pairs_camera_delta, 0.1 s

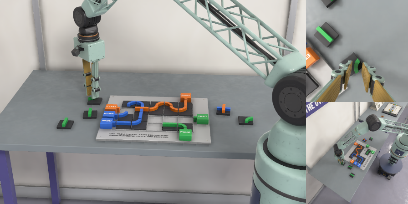R -263 -46 2038, 0 89 45, -63 -35 69, 31. Base. Camera 926, 0 -89 -45

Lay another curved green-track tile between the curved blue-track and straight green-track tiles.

position x=+0 y=+8 z=+3 rotation rx=+0.1 ry=-0.4 rz=+0.0 | base forward=+0 left=+0 turn_left=+0.0
